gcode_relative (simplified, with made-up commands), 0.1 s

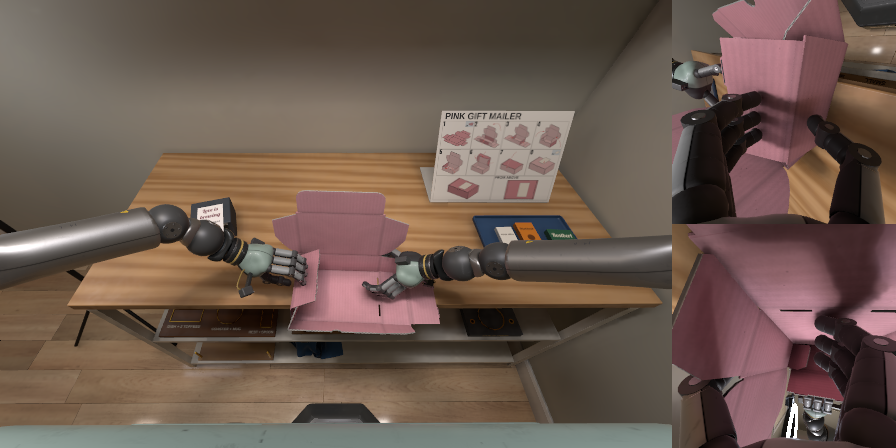R 504 -108 40, 26 72 -65, -97 21 -16, 69, tips 0 -45 145, 23 40 145, 0 41 146, -23 41 146. L 465 107 88, -4 -73 -68, 2 68 -73, 50, tips 0 35 145, 23 -32 146, 0 -33 146, -23 -32 146. Base. Camera 129 2 719, 63 0 -78, 0 -100 0

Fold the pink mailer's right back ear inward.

T1 G91 G1 X0.0 Y0.0 Z0.0 A0.0 B0.0 C0.0 S66.1
T2 G91 G1 X-0.1 Y-2.3 Z-2.8 A5.3 B-0.2 C-0.2 S50.8
T2 M100 (ring) 0.0 -0.9 0.3
